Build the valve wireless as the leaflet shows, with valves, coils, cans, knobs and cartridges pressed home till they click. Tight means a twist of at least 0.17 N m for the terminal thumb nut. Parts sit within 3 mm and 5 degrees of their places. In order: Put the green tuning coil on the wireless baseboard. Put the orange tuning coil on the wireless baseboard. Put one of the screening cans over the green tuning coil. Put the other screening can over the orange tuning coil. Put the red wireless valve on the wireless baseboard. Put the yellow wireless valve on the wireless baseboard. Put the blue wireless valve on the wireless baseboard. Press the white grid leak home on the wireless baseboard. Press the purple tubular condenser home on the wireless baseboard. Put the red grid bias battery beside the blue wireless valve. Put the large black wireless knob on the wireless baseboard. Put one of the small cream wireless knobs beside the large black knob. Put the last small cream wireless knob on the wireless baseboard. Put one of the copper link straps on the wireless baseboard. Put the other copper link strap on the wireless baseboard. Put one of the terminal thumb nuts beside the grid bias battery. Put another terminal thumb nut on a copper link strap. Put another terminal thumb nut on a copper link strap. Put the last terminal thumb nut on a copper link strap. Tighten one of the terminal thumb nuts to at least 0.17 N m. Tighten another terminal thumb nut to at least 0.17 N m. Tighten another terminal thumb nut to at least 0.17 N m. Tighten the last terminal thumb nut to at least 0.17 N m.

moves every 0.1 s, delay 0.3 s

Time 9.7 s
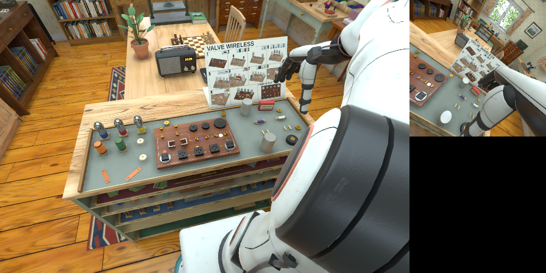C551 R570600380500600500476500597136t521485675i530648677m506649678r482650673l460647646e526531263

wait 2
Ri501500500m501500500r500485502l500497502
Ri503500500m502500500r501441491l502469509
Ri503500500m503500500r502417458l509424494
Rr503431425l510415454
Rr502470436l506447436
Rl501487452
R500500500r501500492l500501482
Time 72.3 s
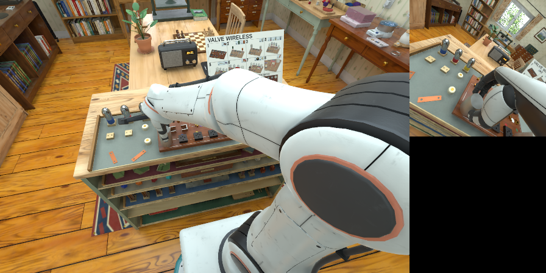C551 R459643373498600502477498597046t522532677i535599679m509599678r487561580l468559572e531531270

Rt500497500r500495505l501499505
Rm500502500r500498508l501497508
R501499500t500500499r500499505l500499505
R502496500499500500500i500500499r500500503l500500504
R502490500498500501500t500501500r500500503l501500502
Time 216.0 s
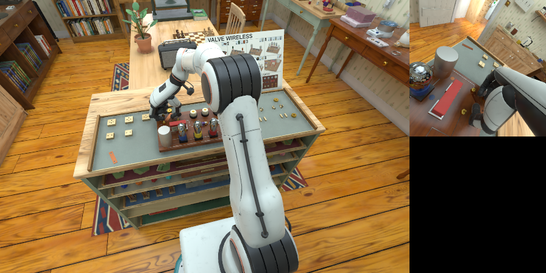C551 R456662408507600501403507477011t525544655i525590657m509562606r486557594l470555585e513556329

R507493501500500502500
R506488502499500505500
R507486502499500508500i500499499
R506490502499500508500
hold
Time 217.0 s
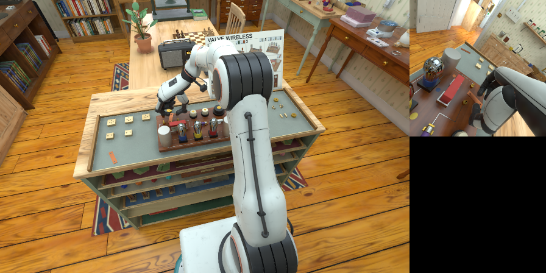C551 R462658410496600500403496477011t525544655i525590657m509562606r486557594l470555585e518556329

hold
hold
R500500499
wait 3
R498502498500502500500
R495505496500504500500
R493507496500504500500
R493508497500504500500
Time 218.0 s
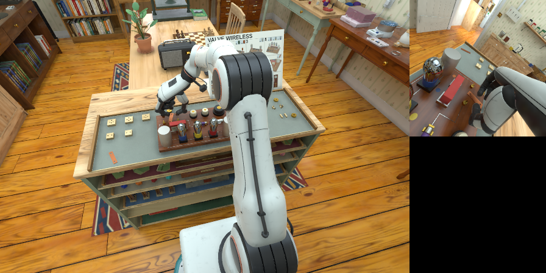C551 R461658410496600500403496477011t525544655i525590657m509562606r486557594l470555585e518556330

R496509498
R500508498
R501504499
R501502499
Rt500502500i500497500
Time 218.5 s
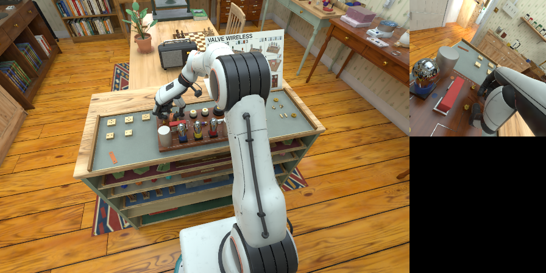C551 R458662409497600499401497484011t525544655i525590657m509562606r486557594l470555585e517555329

Rt500504500i501495500
hold
Rt500503500i501495500
Rt500502500i500496500
Rt500502501i500496501
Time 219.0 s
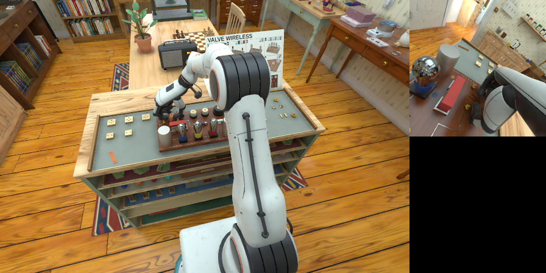C551 R458663409497600499401497484006t525546654i525587656m509562605r486557594l470555585e517555329

Rt500503501i500496501
Rt500503501i500496501
Rt500504500i500495500
Rt500501499i500499499
Rt501503498i501497498m500500497r500500497l500500497
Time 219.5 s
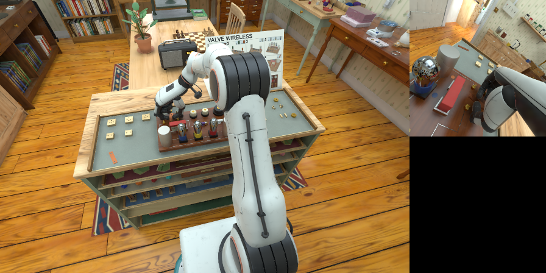C551 R458663409497600499401497484001t524549655i526581657m509562605r486557594l470555585e517555329

Rt501505497i501495497m500499495r500500496l501500496
R502501499m500500495r500500496l501501496
R503495499m500500495r500500496l501501496
R505488499500499500500m500500495r500500496l501501496
R510478499500497500500m500500496r500501496
R515474500500496500500m500500496r500501496l500501497
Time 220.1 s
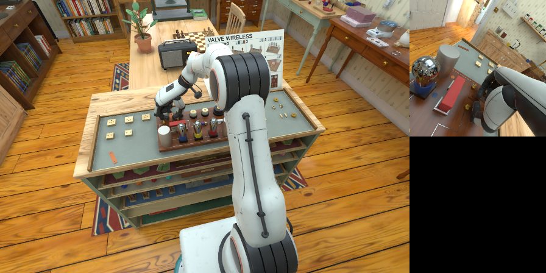C551 R458663409497600499401497484000t525549655i526581656m509561601r486557590l470556581e517555329

R516477500500497500500m500500496r500501496l500501497
R514485500500498500500m500500496r500501496l500501497
R510498499499498500500m500501496r500501497l500501497
R506507499
R502508500m500502498r499502498l500501499
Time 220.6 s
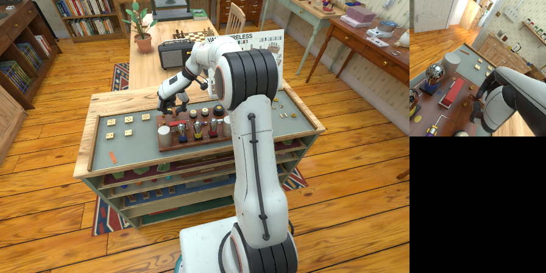C551 R463653409496600500402497479001t525549655i526581656m509562594r486558584l470558576e519553327

R500503499
R500501499
hold
R501500499
hold
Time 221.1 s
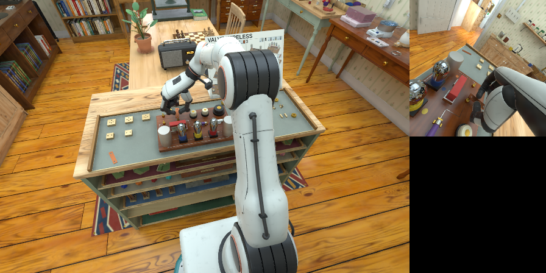C551 R466655409496600499403496478001t525549655i526581656m509564589r486560580l469559573e520554328

hold
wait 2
R500500500500498500500
R500501500501496499500
R500501499501495499500
R500500499500495499500
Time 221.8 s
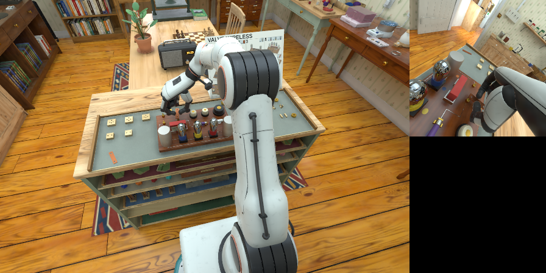C551 R466655409497600499403496477002t525549655i526581656m509564589r486560580l469559573e520554328

R500501500500495499500
R500502499500495499500
R500503499
R501504499
R501505499
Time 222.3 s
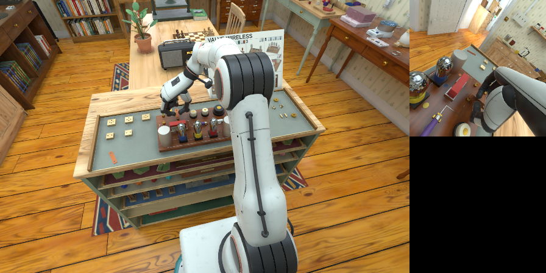C551 R466656409498600500405498468002t525549655i526581656m509564589r486560580l469559573e519556330

R501506499
R501506500
R501505500
hold
hold
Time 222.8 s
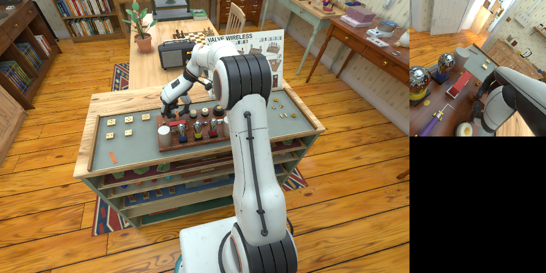C551 R466659409499600499406499467002t525549655i526581656m509564589r486560580l469559573e518557331

R501499499
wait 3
Rt500503499i500497499
Rt500501500i500499500
Rt500499500i500501500
Rt500498500i500502500
hold
Rt500500499i500503500m500499506r500500504l501498503
R500496499t500501500m500499508r501498505l500496505
R500488499m500500508r501496506l500498507
R498480497m500500508r500498508l500499504
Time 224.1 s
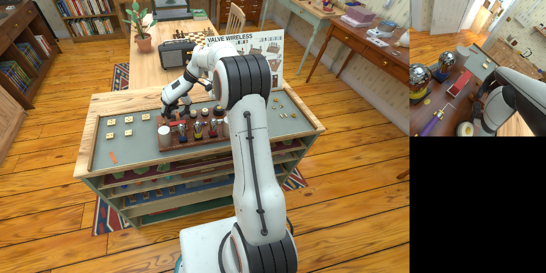C551 R466660409499600499406499467004t524548655i526583657m509564589r486560580l469559573e518558332

R492477492500498500500m500500503l501500503
R483481484500496500500t500496500i499504500m500500503r499501505l501500502
R471489475500495500500t500495500i499505500m500500503r500500503l501500502
R462497467500495500500l500500502
R458501465500495500500m500500503l500500503
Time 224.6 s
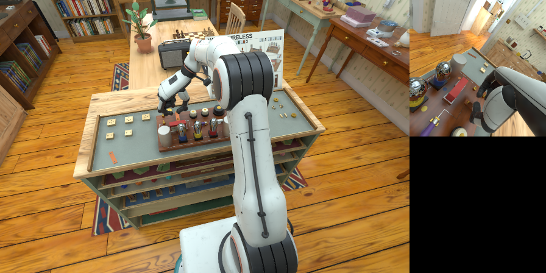C551 R463652407498600500406498465004t525548655i526585657m509563601r486557591l469556580e518555329

R459502465499495501500m500499502
R459502465499495501500l501500502
R459502465500494501500
R459502465500494502500
R460503464499495502500
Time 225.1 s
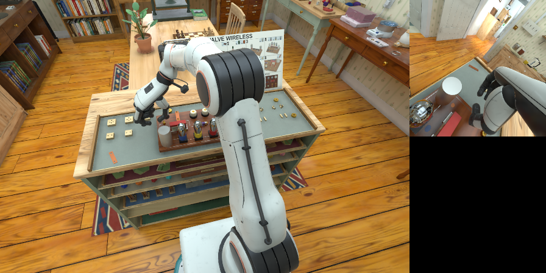C551 R442652389499600499410499456011t524543655i525590657m509562605r486557593l469556584e511550321

R460502465499495502500
R461504466500495501500
R462509467500495501500
R468514472499495502500
R480517482499496502500
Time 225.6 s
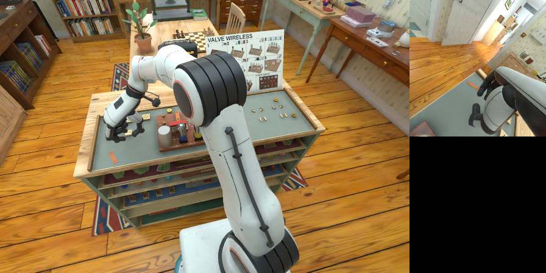C551 R419653370498600499415498447011t525543655i525590657m509562605r486557593l470556585e502549315

R491516491
R498510497
R501504499
hold
R501500500
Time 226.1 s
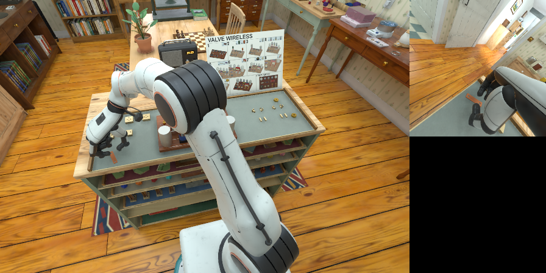C551 R407662359498600498419497442011t525543655i525590657m509562605r486557593l470556585e494552314

hold
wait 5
R502499500
hold
hold
hold
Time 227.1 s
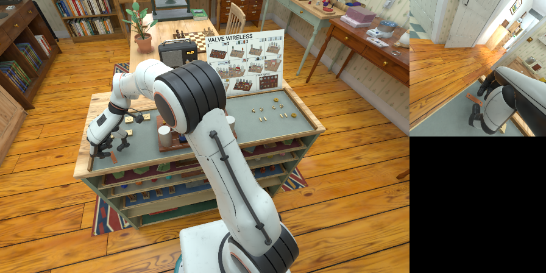C551 R407662359497600498419496442011t525543655i525590657m509562605r486557593l470556585e494553314

R498502498
R495506496500499500500
R493509496
R494509496
R497508498
R500508499
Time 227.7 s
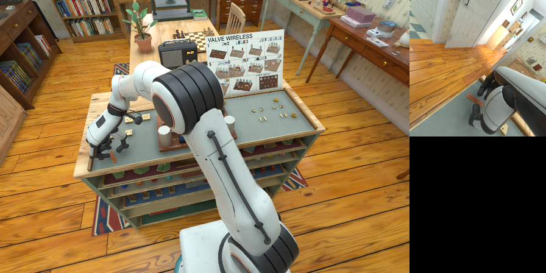C551 R406665358498600497419496441011t525543655i525590657m509562605r486557593l470556585e493554315

R501505500
hold
Rt500502500i500497500
Rt499505500i500495500
hold
Rt500503500i501495500
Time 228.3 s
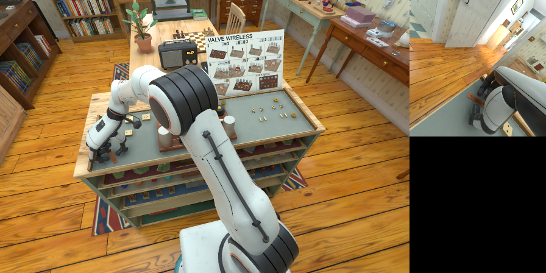C551 R404668358497600497419496441010t525544654i525590656m509562605r486557593l470556585e491556316

Rt500502500i500496500
Ri500496500
Rt500503500i500496500
Rt500503501i500496501
Rt500499500i500500501
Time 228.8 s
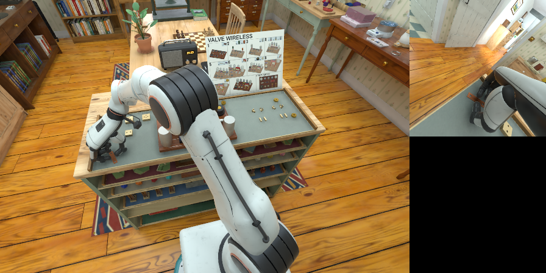C551 R404669358497600497419496441002t524549654i526583656m509561605r486557593l470556585e491556316

Rt501501499i501498499m500500499r500501499l500500499
Rt501504497i501496497m500500496r500500496l500500496
Rm500500495l501500496
R502499499t500505498i500495498m500500495r500500496l501501496
R503492501501501500500m500500495r500500496l501501496
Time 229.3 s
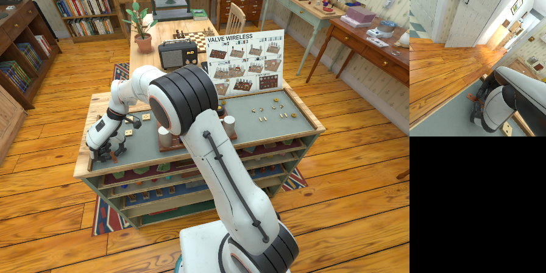C551 R404668358497600497419496441001t524549655i526581657m509561605r486557593l470556584e491556316

R507484504501502500500t501505498m500500496r500500496
R517479514500505500500m500500496r499501496l500501497
R526480525499507500500m500500496r499501496l500501497
R533484533500507500500m500500496r500501496l500501497
R536488536500508500500m500500496r500501497l500501497
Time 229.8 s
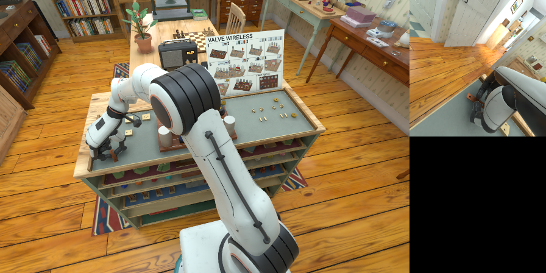C551 R405665359497600498418497442001t524549654i526581657m509562597r487557586l470557578e493554315

R536489536500508500500
R536490535500508500500m500502498r499502498l500501498
R537490535500508499500
R537490536500508499500
R536490536500508499500m500501499r500502499
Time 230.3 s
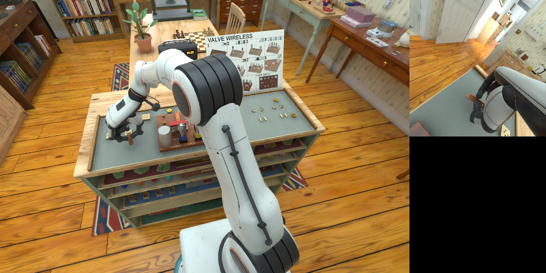C551 R422658377496600498411496455001t525549654i526581657m509562591r486558581l469559574e502551318

R536490536501508499500
R534491534501508499500
R531495530501507499500
R521503520500505500500
R511509510500503500500
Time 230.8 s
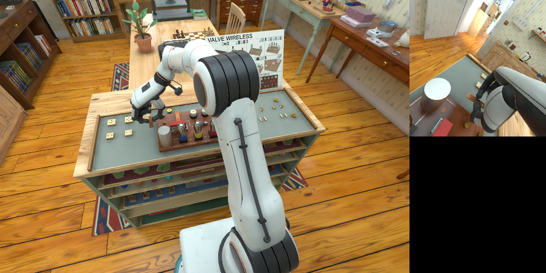C551 R441652397496600498405496469002t525549654i526581657m509564589r486561579l469559572e510552323

R504507503
R501503500
R500501499
hold
R501500499
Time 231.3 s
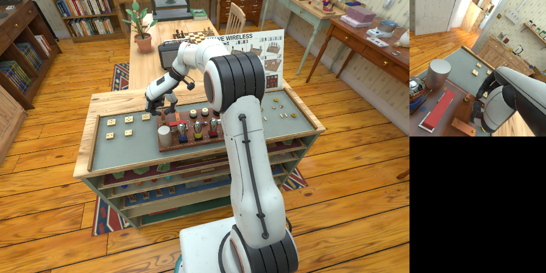C551 R450654407496600498403496477002t525549654i526581656m509564589r486561579l469559572e514555328

hold
hold
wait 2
R500501499499499499500
R499502500498498499500
R499503500497497499500
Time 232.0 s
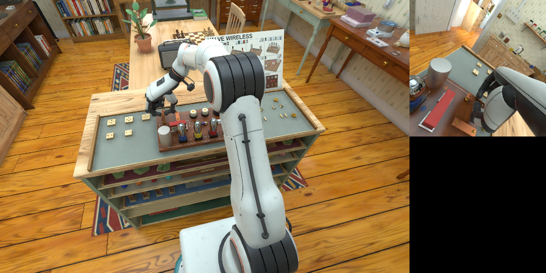C551 R450655407496600499403496477002t525549654i526581657m509564589r486561579l469559572e514555328

R500502500497497498500
R500503499498498499500
R500504499
R501506499
R501506499
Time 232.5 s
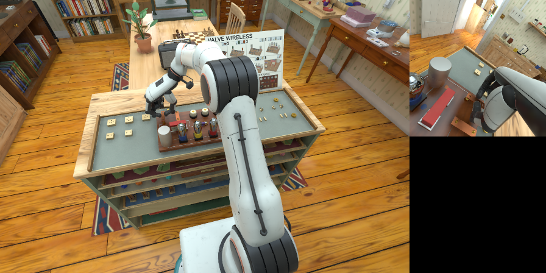C551 R450656407499600495404498473002t525549654i526581657m509564589r486561579l469559572e512559331

R501505499
R501504499
hold
R501501499
Rt500503499i501497499m500500501
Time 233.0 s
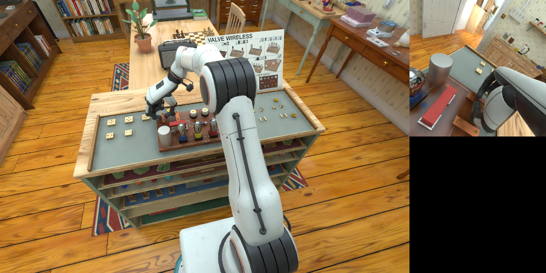C551 R450660407499600494404498473002t525549654i526581656m509564589r486561579l469559572e512560332

Rm500499503r500500502l501499502
Ri500498499m500499502
Rt500501500i500499500m500500499r500499500l500500501
Rt500499500i500501500r500500498l500501499
Rt500498500
Ri500502500l500500499
